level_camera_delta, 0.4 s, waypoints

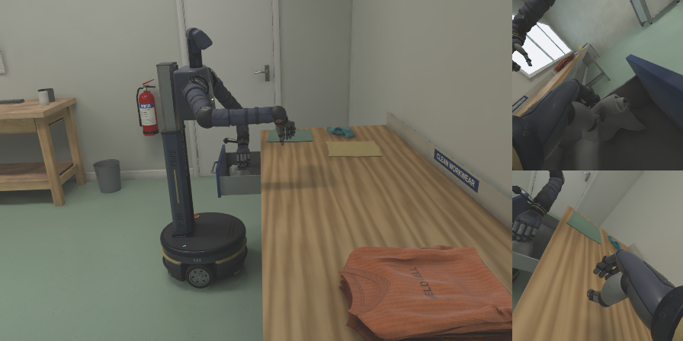R 107 553 1941, 8 96 26, 28 -28 92, 34, tips 15 22 124, 21 71 125, 4 71 126, -12 72 122, -27 74 109. L -122 782 2204, -1 91 -40, 1 40 91, 10, tips 17 -38 123, 21 -63 125, 4 -63 125, -12 -58 122, -27 -59 109. Base. Camera 1490, -2 34 94, 100 4 0

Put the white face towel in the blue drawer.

R500500500500500500501t500500500i500499500m500500500r500500500l500500500 L501519530499500500490t500486495i500511496m500505498r500501500l500500500 B500500500
